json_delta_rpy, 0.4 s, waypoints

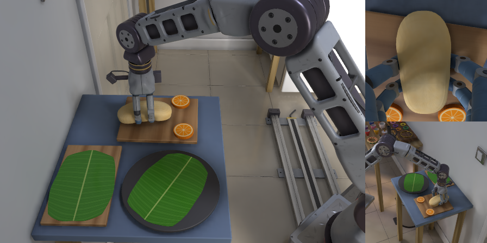R 501 -615 34, 1 0 -100, -53 -85 0, 46, tips 18 -34 147, 18 29 147, -18 29 146, -18 -31 146. Base. Camera 888 32 697, -46 -56 -69, -77 63 0

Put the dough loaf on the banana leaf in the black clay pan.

{"arm": {"position": {"x": 4.5, "y": 10.8, "z": 47.6}, "rotation": {"roll": -0.1, "pitch": 0.0, "yaw": 8.4}, "grip": 0.24, "thumb": {"thumb_x": 0.0, "thumb_y": 2.6, "thumb_z": -0.4}, "index": {"index_x": 0.0, "index_y": -4.7, "index_z": -0.9}, "middle": {"middle_x": 0.0, "middle_y": -4.6, "middle_z": -0.9}, "ring": {"ring_x": 0.0, "ring_y": 5.0, "ring_z": -0.9}}, "base": {"forward": 0.1, "left": 0.2, "turn_left": 0.0}}
